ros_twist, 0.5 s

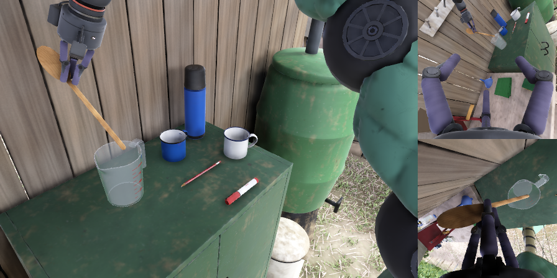R 530 -652 351, 43 -5 -90, -63 -73 -26, 13. L 499 23 377, -10 -98 -16, -91 15 -37, 102. Camera 257 -32 595, -5 -83 -55, -100 4 2

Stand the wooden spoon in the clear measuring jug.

right_twist: {linear: {x: -0.011, y: -0.002, z: -0.175}, angular: {x: 0.06, y: 0.08, z: -0.13}}
right_gripper: {position: 0.007}
left_twist: {linear: {x: 0.000, y: 0.000, z: 0.000}, angular: {x: 0.00, y: 0.00, z: 0.00}}
left_gripper: {position: 0.102}
